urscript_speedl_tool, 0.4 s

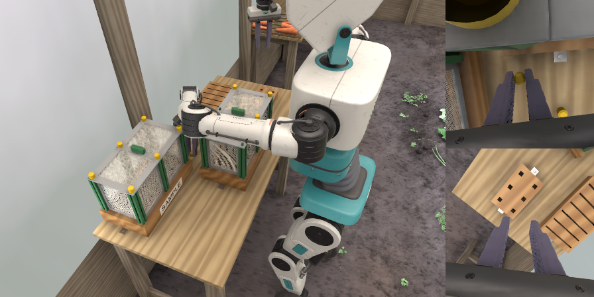R 146 718 1367, 0 100 0, -99 0 -16, 32. L -164 969 970, -6 99 -16, -94 0 35, 17. Base. Camera 1025, -3 70 71, 100 4 0

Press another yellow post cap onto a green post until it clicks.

speedl(in_tool([0.000, 0.000, 0.000, 0.00, 0.00, 0.00]), a=5) # right
rq_move(191) # right
speedl(in_tool([0.048, -0.012, -0.260, 0.00, 0.00, 0.00]), a=5) # left
rq_move(254) # left
set_base([0.000, 0.000, 0.000])
